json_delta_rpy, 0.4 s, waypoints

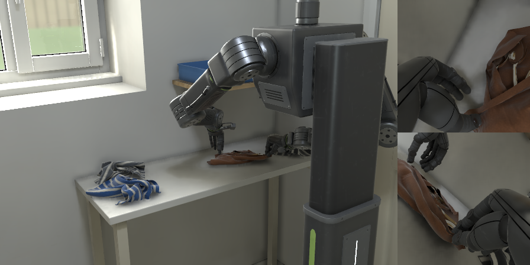R 412 -183 837, 50 0 -87, 87 0 50, 0, tips 13 36 105, 18 44 106, 3 40 106, -11 38 102, -24 40 92. L 567 -54 838, 1 -4 -100, -77 64 -3, 29, tips 13 -19 105, 18 -60 106, 3 -60 105, -11 -60 102, -23 -62 92. Base. Camera -828 902 1420, 82 -50 -29, -53 -85 -3

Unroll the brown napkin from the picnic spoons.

{"right": {"position": {"x": 0.1, "y": -0.1, "z": 0.0}, "thumb": {"thumb_x": 5.4, "thumb_y": 36.9, "thumb_z": -24.3}, "index": {"index_x": -3.1, "index_y": -22.5, "index_z": -11.9}, "middle": {"middle_x": 1.4, "middle_y": -12.0, "middle_z": -7.2}, "ring": {"ring_x": 0.0, "ring_y": 0.8, "ring_z": -0.1}, "little": {"little_x": 0.0, "little_y": 0.7, "little_z": 0.0}}, "left": {"position": {"x": 0.1, "y": 0.9, "z": -19.9}, "rotation": {"roll": 1.0, "pitch": 2.0, "yaw": 0.1}, "thumb": {"thumb_x": -0.1, "thumb_y": -0.1, "thumb_z": 0.0}, "index": {"index_x": 0.0, "index_y": -0.1, "index_z": 0.0}, "middle": {"middle_x": 0.0, "middle_y": -0.1, "middle_z": 0.0}, "ring": {"ring_x": 0.0, "ring_y": 0.1, "ring_z": 0.0}, "little": {"little_x": 0.1, "little_y": -0.2, "little_z": 0.0}}, "base": {"forward": 0.0, "left": 0.1, "turn_left": 0.0}}
